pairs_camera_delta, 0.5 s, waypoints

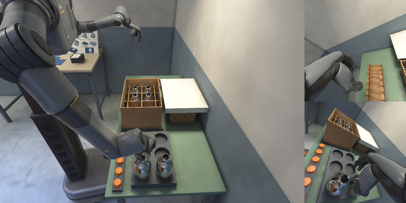R -34 220 702, -2 79 61, 44 -54 72, 62, tips 17 7 123, 27 86 125, 6 86 125, -13 40 67. L -121 -465 1224, -1 79 61, -79 37 -48, 44, tips 17 -16 124, 26 -77 124, 6 -77 125, -13 -40 66. Base. Camera 832, 1 -79 -61

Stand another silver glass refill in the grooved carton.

R: position x=-14 y=+36 z=+33 rotation rx=+0.0 ry=+0.4 rz=+0.3 grip=-18 thumb thumb_x=+0 thumb_y=+10 thumb_z=+0 index index_x=+0 index_y=-9 index_z=+0 middle middle_x=+0 middle_y=-9 middle_z=+0 ring ring_x=+0 ring_y=+0 ring_z=+0 | L: position x=+0 y=+0 z=+0 grip=+1 thumb thumb_x=+0 thumb_y=+0 thumb_z=+0 index index_x=+0 index_y=+0 index_z=+0 middle middle_x=+0 middle_y=-1 middle_z=+0 ring ring_x=+0 ring_y=+0 ring_z=+0 | base forward=+0 left=+0 turn_left=+0.0
